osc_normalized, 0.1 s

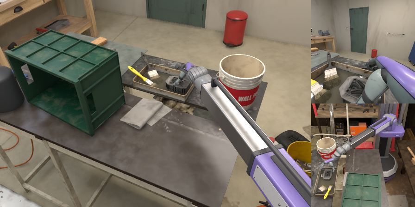R 749 -714 68, 62 -13 -78, 1 -98 17, 93, tips 15 -14 120, 21 108 117, 4 109 121, -12 109 117, -28 105 96. Camera 343 298 856, 36 -66 -66, -89 -44 -4

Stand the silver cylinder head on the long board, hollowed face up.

[0.001, 0.005, -0.075, -0.016, 0.016, -0.001, -1.00, 0.000, 0.000, 0.000, 0.000, 0.000, 0.000, 0.000, 0.000, 0.000, 0.000, 0.000, 0.000, 0.000, 0.000, 0.000]
